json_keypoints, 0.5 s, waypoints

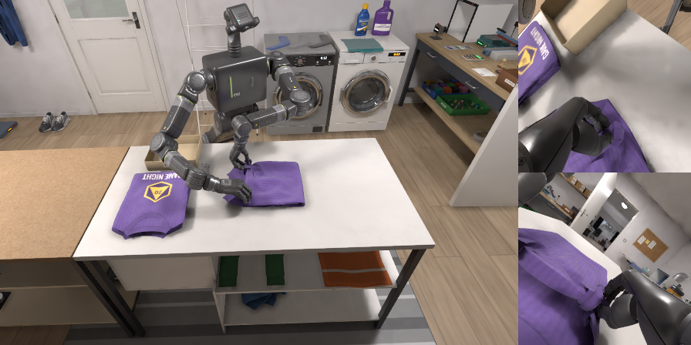R 538 -250 43, 22 40 -89, 43 78 46, 3, tips 16 41 122, 21 59 126, 4 59 125, -13 54 122, -27 56 110. L 344 -142 44, 24 43 -87, 42 76 49, 4, tips 16 -38 124, 21 -58 125, 4 -58 125, -13 -56 122, -27 -57 110. Base. Camera 1333 -609 925, -67 36 -65, 50 87 -3
{"right": {"points": [511.2, -298.4, 149.6, 532.7, -259.1, 37.7, 542.5, -241.3, 48.1], "thumb": [16.4, 41.3, 122.4], "index": [21.1, 59.3, 125.6], "middle": [4.1, 59.0, 125.2], "ring": [-12.6, 54.0, 121.5], "little": [-27.3, 56.0, 109.5]}, "left": {"points": [315.0, -193.6, 148.3, 349.1, -132.7, 49.9, 338.8, -151.3, 37.9], "thumb": [15.9, -38.4, 123.8], "index": [21.1, -57.7, 125.3], "middle": [4.3, -57.9, 125.3], "ring": [-12.7, -56.1, 121.7], "little": [-27.4, -57.0, 109.5]}, "base": [0.0, 0.0, 0.000]}

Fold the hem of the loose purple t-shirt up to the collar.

{"right": {"points": [512.8, -296.2, 152.4, 526.3, -272.3, 33.6, 545.4, -237.3, 50.7], "thumb": [14.6, 27.5, 124.4], "index": [21.0, 65.3, 125.3], "middle": [3.9, 64.8, 124.9], "ring": [-12.6, 64.5, 121.5], "little": [-27.7, 66.7, 109.5]}, "left": {"points": [316.5, -189.9, 151.4, 350.5, -129.3, 51.4, 332.5, -161.9, 34.0], "thumb": [14.9, -28.7, 124.6], "index": [21.1, -64.2, 125.3], "middle": [4.3, -64.6, 125.3], "ring": [-12.7, -64.8, 121.7], "little": [-27.4, -66.8, 109.6]}}
